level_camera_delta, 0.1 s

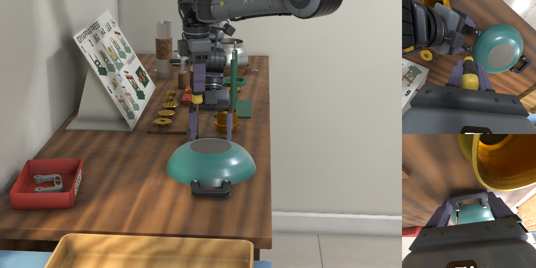R 22 620 1650, -1 87 -50, 100 0 -2, 85. L -13 468 1617, 0 100 0, 24 0 -97, 30. Base. Camera 643, 0 35 94, 100 1 0

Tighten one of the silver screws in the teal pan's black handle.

R500501500500500500490 L499504499500492500470 B500500500
